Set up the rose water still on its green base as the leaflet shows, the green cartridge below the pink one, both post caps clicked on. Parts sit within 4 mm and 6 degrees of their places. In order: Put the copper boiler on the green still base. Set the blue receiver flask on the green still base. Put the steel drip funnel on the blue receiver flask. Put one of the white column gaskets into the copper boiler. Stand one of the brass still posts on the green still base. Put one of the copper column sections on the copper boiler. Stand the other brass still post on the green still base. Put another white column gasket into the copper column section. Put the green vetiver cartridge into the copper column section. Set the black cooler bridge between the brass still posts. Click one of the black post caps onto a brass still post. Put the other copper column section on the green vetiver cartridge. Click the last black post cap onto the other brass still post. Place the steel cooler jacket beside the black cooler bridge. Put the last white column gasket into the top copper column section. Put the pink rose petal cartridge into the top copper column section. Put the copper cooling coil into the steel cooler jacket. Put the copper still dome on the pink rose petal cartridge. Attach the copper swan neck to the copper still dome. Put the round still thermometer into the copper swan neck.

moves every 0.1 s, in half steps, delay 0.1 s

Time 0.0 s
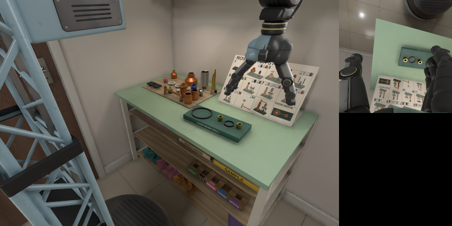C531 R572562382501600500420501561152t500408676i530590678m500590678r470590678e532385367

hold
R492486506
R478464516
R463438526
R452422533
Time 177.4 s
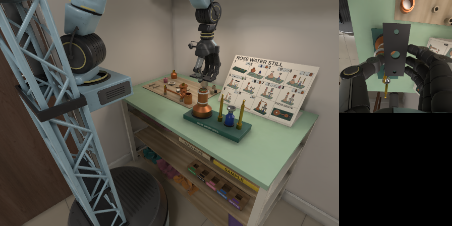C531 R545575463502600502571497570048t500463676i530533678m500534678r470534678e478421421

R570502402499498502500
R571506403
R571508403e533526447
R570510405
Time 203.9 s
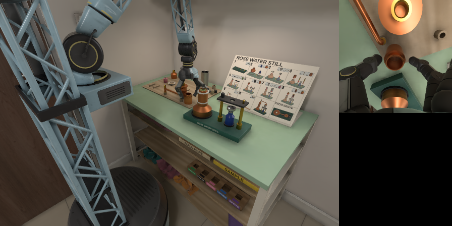C531 R526617499503600501596497528064t500455676i530625657m500543677r470625657e496442462

hold
R500500500t500502500m500499500
Rt500505500m500495500
Rt500509500m500492500
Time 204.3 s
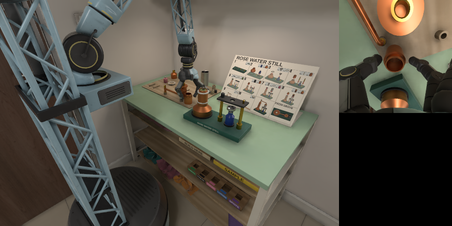C531 R525618499503600501596497528063t500456676i530625657m500543677r470625657e496442463

Rt500511500m500489500
Rt500507500m500493500
Rt500501500i500498502m500498500r500498501
Rt500503498i500493506m500493498r500495504
Rt500507498m500488497r500493506
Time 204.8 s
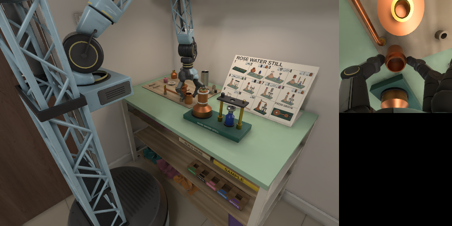C531 R525618499503600501596497528049t500463676i530625657m500535678r470624657e496442463

Ri500492506r500492506
R500494500t500510498i500492506m500486497r500492506
R500488500i500492506r500492506
R500480500t500511498i500492505r500492505
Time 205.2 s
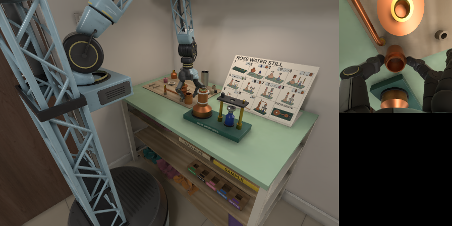C531 R525618499503600501596497528047t500463675i530616664m500534677r470615664e496442463

R500476500i500492505r500492505
R500468500t500510498i500492505r500492505
R498466499i500492505m500485497r500492505
R500476500i500492505r500492505
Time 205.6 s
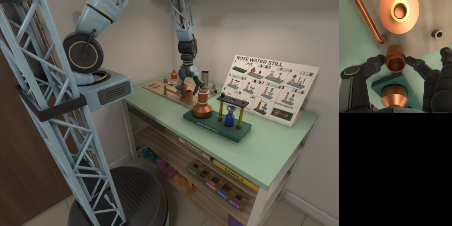C531 R526613499503600501596497528047t500464676i530606670m500534678r470606670e494439461

R500490500i500493503r500493504
hold
hold
Ri500497501m500485496
